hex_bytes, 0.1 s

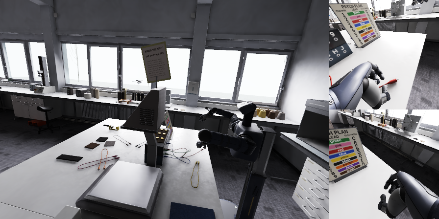R 484 539 1600, -42 88 -23, -32 10 94, 7, tips 18 32 107, 18 63 108, 7 44 74, -10 40 66, -22 39 60. L 444 711 1287, 35 88 31, 66 0 -75, 7, tips 17 -32 106, 18 -63 108, 6 -44 74, -10 -40 66, -21 -39 60. Base. Camera 761, 2 25 97, 100 -7 0

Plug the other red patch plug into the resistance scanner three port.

800800800800800800EE28008008008008008008008008008008008008008008008107C986E800800800EB57FF8138008027EC800800800800800800800800800800800800800
